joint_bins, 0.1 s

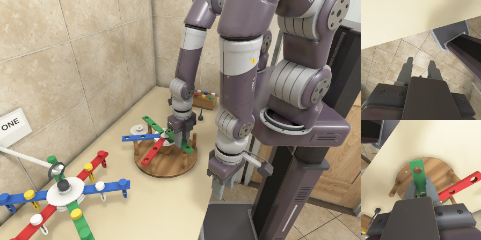R joints -40 36 32 98 0 16 -88, 333 38 944, -1 -1 -100, 79 61 -1, 25. L joints 30 14 39 134 0 -7 -75, 221 283 986, -1 -1 -100, -71 -70 1, 38. Torso joints 839. Base. Camera 337 657 1465, 0 -83 -56, -100 -1 1

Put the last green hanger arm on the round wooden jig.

124 133 128 124 128 127 132 3 128 128 128 128 128 128 128 103 128 128 128 128
